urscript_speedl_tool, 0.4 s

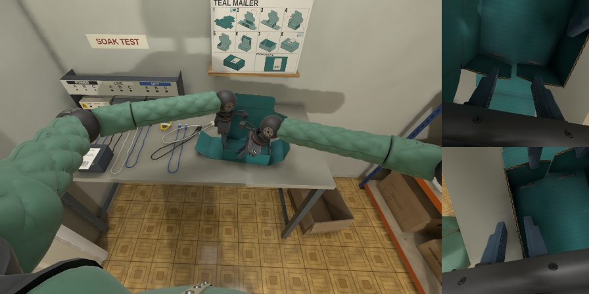R 87 668 559, -49 86 11, 19 -2 98, 26. L 18 655 644, 0 100 0, -19 0 -98, 48. Base. Head 10 48. Camera 736, 0 75 67, 100 0 0

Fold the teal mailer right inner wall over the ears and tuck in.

speedl(in_tool([-0.033, 0.012, -0.165, -0.10, 0.15, 0.52]), a=5) # right
rq_move(195) # right
speedl(in_tool([0.001, 0.001, -0.001, 0.00, 0.00, 0.00]), a=5) # left
rq_move(140) # left
set_base([0.000, 0.000, 0.000])
set_head([0.00, 0.00])
